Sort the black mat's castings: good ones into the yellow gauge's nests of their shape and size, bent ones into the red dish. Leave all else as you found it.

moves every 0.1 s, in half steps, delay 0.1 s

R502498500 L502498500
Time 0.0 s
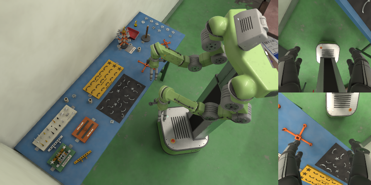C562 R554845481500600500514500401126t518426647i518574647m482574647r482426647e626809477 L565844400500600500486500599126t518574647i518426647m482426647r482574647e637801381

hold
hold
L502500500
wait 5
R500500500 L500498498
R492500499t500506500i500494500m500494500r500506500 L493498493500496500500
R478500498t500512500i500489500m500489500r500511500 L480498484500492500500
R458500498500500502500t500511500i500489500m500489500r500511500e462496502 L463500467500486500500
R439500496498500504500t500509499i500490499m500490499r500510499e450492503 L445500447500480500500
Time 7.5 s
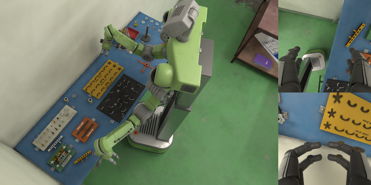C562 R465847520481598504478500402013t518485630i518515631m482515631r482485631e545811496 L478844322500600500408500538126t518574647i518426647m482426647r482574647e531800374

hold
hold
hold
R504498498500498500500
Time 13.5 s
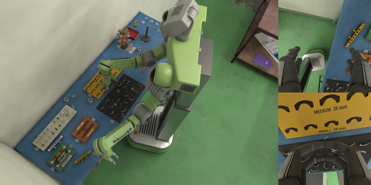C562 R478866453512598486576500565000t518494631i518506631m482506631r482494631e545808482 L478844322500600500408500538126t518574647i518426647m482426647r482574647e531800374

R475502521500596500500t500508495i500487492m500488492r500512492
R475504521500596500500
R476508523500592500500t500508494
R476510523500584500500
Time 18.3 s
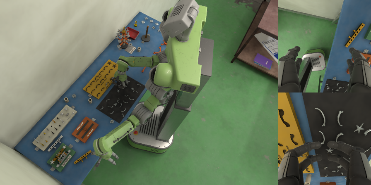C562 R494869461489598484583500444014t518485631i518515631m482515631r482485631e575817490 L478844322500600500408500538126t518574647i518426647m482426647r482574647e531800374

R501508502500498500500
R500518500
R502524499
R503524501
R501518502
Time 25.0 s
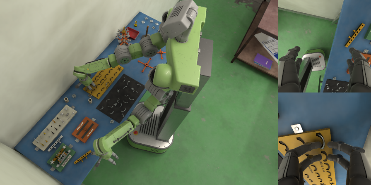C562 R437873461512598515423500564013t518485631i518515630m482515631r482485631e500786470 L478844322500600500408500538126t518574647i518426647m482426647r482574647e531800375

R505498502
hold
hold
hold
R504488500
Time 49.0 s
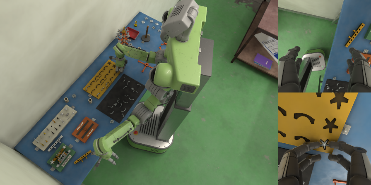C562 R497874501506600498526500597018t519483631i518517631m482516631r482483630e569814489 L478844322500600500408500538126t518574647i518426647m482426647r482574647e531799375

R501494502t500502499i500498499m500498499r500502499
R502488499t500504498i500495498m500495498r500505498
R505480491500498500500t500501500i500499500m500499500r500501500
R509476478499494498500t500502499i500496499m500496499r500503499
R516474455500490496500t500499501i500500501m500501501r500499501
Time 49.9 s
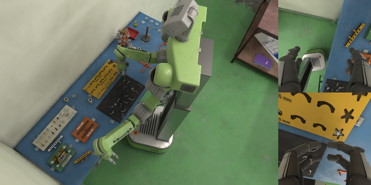C562 R502867485510600500514499599013t519485631i518514631m482514630r482485630e573811489 L478844322500600500408500538126t518574647i518426647m482426647r482574647e531799375

R532500396498476492500
R533500398498476492500
R531502398498478492500
R529504404497480493500
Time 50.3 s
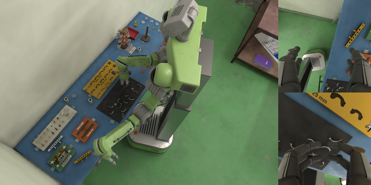C562 R508867464514599502497499600014t519485631i518515631m482514630r482485630e571811489 L478844322500600500408500538126t518574647i518426647m482426647r482574647e531799375

R525506410497480495500
R523506427497484495500
R517506443498488496500
R513506463498492496500
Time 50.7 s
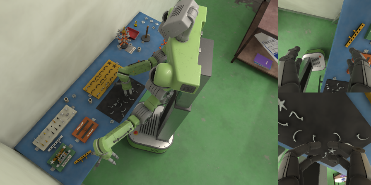C562 R513868447518598504484499599014t519485631i518515631m482514630r482485630e566812486 L478844322500600500408500538126t518574647i518426647m482426647r482574647e531799375

R507504479499494498500
hold
hold
hold
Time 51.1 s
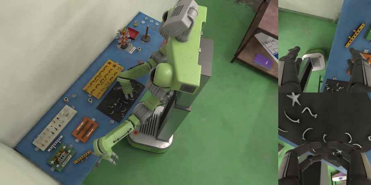C562 R514869443519598504481499598014t519485631i518515631m482514630r482485630e565812485 L478844322500600500408500538126t518574647i518426647m482426647r482574647e531799375

R501508502e500494500 Le500502500
R500518500
R500524500
R501524502
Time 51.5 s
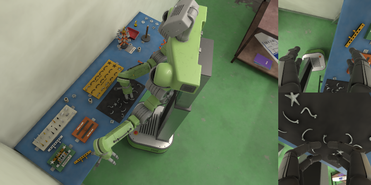C562 R514872443519598504481500598014t519485631i518515631m482514630r482485630e565812485 L478844322500600500408500538126t518574647i518426647m482426647r482574647e531800374

R501518502
R501512502t500503500i500497500m500497500r500502500
Rt500505500i500495500m500495500r500504500
Rt500505500i500495500r500505500
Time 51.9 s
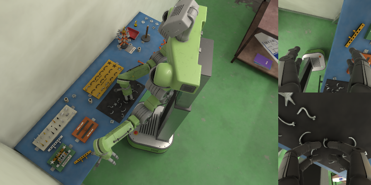C562 R513875443519598504481500598011t519486631i518514631m482513630r482486630e565813485 L478844322500600500408500538126t518574647i518426647m482426647r482574647e531800374

Rt500504500i500495500m500495500r500505500
Rt500504500i500495500m500495500r500505500
Rt500504500i500495500m500495500r500505500
Rt500504500i500496500m500496500r500505500
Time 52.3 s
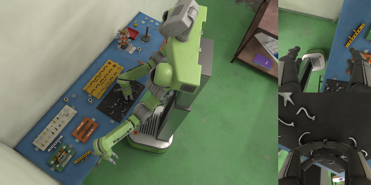C562 R513875443519598504481500598000t519492631i518508631m482507631r482492630e565813485 L478844322500600500408500538126t518574647i518426647m482426647r482574647e531800374

Rt500500499i500498499m500498499r500502499
Rt500502497i500495496m500495496r500505496
R503494501
R503484501500502500500t500504498i500494497m500494497r500506497
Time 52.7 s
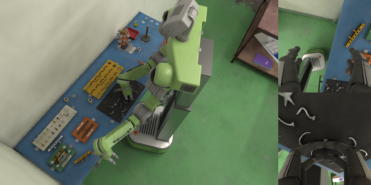C562 R513875443519598504481500598000t519493630i518506630m482506630r482494630e565813485 L478844322500600500408500538126t518574647i518426647m482426647r482574647e531800374

R499474507500510500500i500493497m500493497r500506497
R495468513500522500500i500494497m500494497
R489466523498540501500
R483470535500558500500r500505497
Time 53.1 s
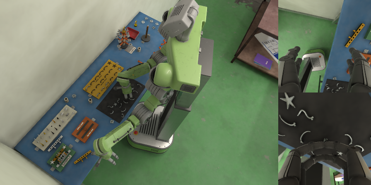C562 R513871444519598503488500599000t519493631i518506631m482505630r482494630e565812485 L478844322500600500408500538126t518574647i518426647m482426647r482574647e531800374

R477480544500576500500
R471492550500586500500t500505497i500493495m500493496r500507496
R467498551500592500500i500492495m500492496r500508496
R465498552500592500500t500506496i500490494m500491495r500509495
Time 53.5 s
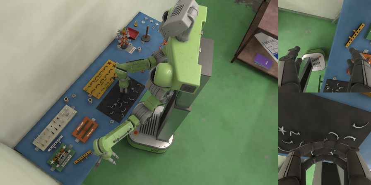C562 R507866453517598491545501589000t519493631i518506631m482505630r482494630e568814488 L478844322500600500408500538126t518574647i518426647m482426647r482574647e531800374

R462498554500592500500t500507496i500489493m500490494r500510494
R461500557502590499500t500508495i500488492m500488493r500511493
R462500558502592499500r500512493
R460500559500592500500i500487491m500488492
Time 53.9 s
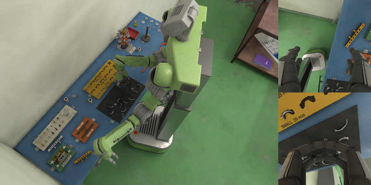C562 R499866464509598483590500544000t519493631i518506631m482505630r482494630e568817488 L478844322500600500408500538126t518574647i518426647m482426647r482574647e531800374

R459502562500592500500
R460504564503590501500
R462508563503586501500
R463510558501580502500
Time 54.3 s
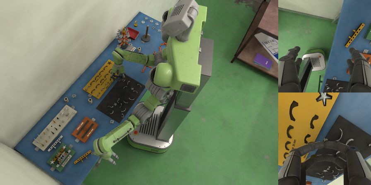C562 R491867475498598481599500488000t519493631i518506631m482505630r482494630e568820488 L478844322500600500408500538126t518574647i518426647m482426647r482574647e531800374

R471512550500568500500
R479510539500552500500
R487508528500534500500
R494506516501520502500t500507496i500489493m500490494r500510495
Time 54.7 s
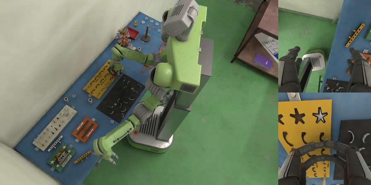C562 R483869486489598484580499440000t519493631i518506631m482505630r482494630e566822489 L478844322500600500408500538126t518574647i518426647m482426647r482574647e531800374

R499502507t500504497i500493495m500494496r500506497
Rt500503498i500494496m500495497r500505498
R501498502500500500500
hold
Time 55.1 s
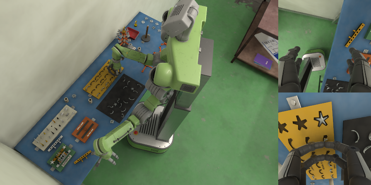C562 R483870487487598485576500436000t519493631i518506631m482506630r482494630e566822489 L478844322500600500408500538126t518574647i518426647m482426647r482574647e531800374

Rr500505497
R502504499
R502510499
R503514501500498500500
